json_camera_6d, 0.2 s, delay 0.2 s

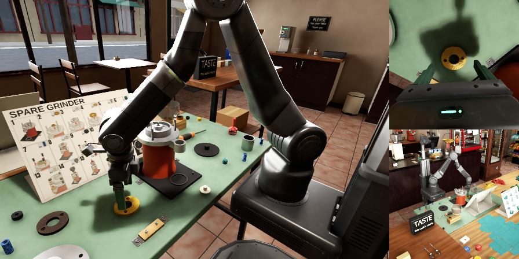R -209 190 638, -5 90 43, -10 -43 90, 96. Base. Camera 515, 5 -90 -43
{"arm": {"position": [-0.209, 0.190, 0.638], "rotation": [-0.994, -0.002, -0.112, -0.100, -0.434, 0.895], "gripper": 0.096}, "base": [0.000, 0.000, 0.000]}

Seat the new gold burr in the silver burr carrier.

{"arm": {"position": [-0.209, 0.200, 0.643], "rotation": [-0.994, -0.003, -0.113, -0.100, -0.434, 0.895], "gripper": 0.096}, "base": [0.000, 0.000, 0.000]}
